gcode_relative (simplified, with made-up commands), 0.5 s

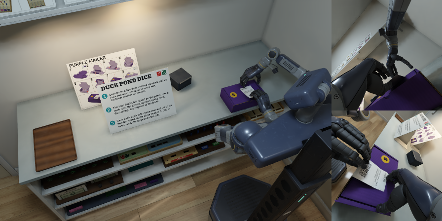R 542 -175 95, -1 -11 -99, 17 98 -11, 81, tips 15 -1 124, 22 94 125, 3 96 125, -13 95 122, -27 96 107. L 437 -140 107, 91 3 -42, -42 6 -90, 14, tips 14 -33 123, 21 -62 125, 5 -62 125, -12 -63 122, -28 -65 109. Base. Camera -387 746 1290, 60 -22 -77, -36 -93 -1

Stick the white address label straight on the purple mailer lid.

T1 G91 G1 X0.2 Y-0.1 Z-0.2 A0.0 B0.0 C0.0 S82.7
T2 G91 G1 X-0.5 Y0.1 Z-0.2 A0.0 B0.0 C0.0 S13.7
T2 M100 (thumb) 1.1 1.0 1.6
